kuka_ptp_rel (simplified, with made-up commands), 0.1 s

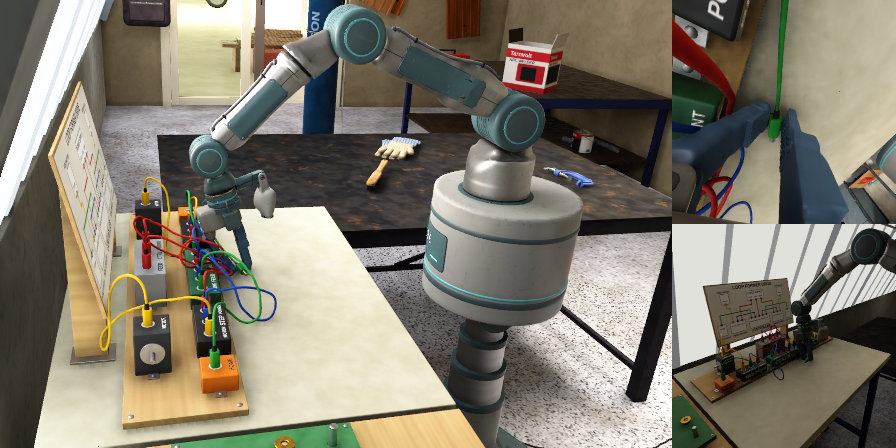R joints -8 60 77 3 60 -100, 611 97 14, -29 1 -96, -92 -27 28, 19. Torso joints 250. Base. Camera 630 1396 655, -15 -91 -38, -99 13 7

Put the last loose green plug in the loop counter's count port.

PTP_REL {A1 -0.03, A2 -0.15, A3 0.22, A4 -0.08, A5 -0.27, A6 0.06}
GRIP(0.0)
